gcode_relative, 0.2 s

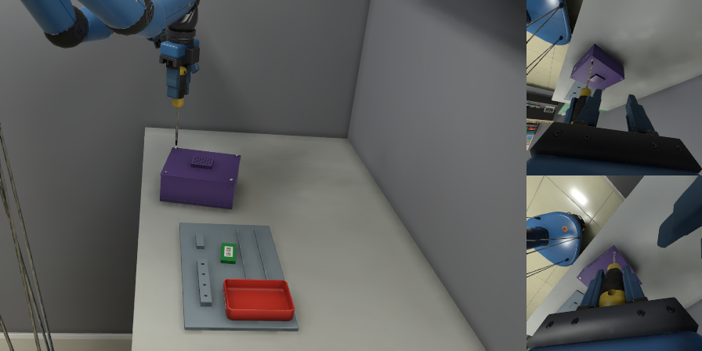R 528 242 225, 3 2 -100, 87 50 3, 32. L 587 331 250, 13 -59 -80, 99 8 11, 44. Base. Camera -184 -1237 735, 51 76 -40, 85 -51 11

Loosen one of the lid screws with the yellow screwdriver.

T1 G91 G1 X0.1 Y0.0 Z-0.4 A0.1 B0.1 C-0.1 S0.0
